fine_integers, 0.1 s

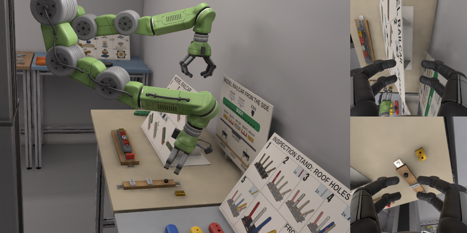R 471 -379 76, -28 16 -95, -49 -87 0, 33, tips 18 -25 131, 18 24 131, -18 24 130, -18 -24 130. L 644 -26 309, 0 0 -100, 100 1 0, 47, tips 18 31 131, 18 -32 131, -18 -31 131, -18 31 131. Base. Camera 103 -1525 681, 28 90 -33, 96 -26 9
47083,-37936,7564,-29203,7680,4826,3259,1839,-2462,13087,1842,2397,13056,-1842,2392,13028,-1842,-2378,13034,64433,-2626,30911,-22088,-22330,32,4653,1841,3096,13084,1842,-3157,13078,-1842,-3123,13085,-1842,3101,13073,0,0,0

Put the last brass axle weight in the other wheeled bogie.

46934,-38793,7040,-30177,4501,5007,3274,1840,-2459,13095,1842,2423,13066,-1842,2416,13038,-1842,-2400,13045,64413,-2620,30901,-22080,-22322,45,4640,1841,3009,13119,1842,-3176,13078,-1842,-3131,13076,-1842,3110,13065,-7,11,2
